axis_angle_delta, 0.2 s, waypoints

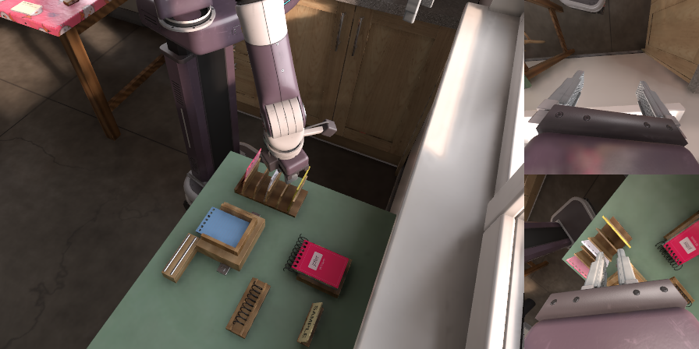R 432 -270 146, -8 23 -97, 93 -32 -15, 22. L 408 310 272, 0 0 -100, 0 100 0, 94. Base. Camera 723 -688 796, -40 46 -79, 75 66 0

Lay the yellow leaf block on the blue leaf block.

right position: 2.0 2.3 -0.3; rotation: -0.29 0.05 0.95 25.2
left position: 0.0 0.0 0.0; rotation: -0.90 -0.43 -0.01 0.1
